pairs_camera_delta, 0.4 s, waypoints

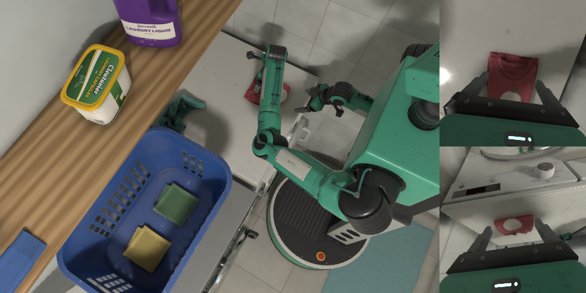R 356 -196 1490, -49 1 87, -51 81 -30, 96. L 187 -290 1519, -12 28 95, 51 -81 30, 107. Base. Camera 1403, -2 -36 -93

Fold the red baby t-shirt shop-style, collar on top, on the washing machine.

R: position x=+6 y=+4 z=+1 rotation rx=+0.3 ry=-0.2 rz=+0.1 | L: position x=-5 y=+0 z=+11 rotation rx=-0.3 ry=+1.2 rz=-0.4 | base forward=+0 left=+0 turn_left=+0.0
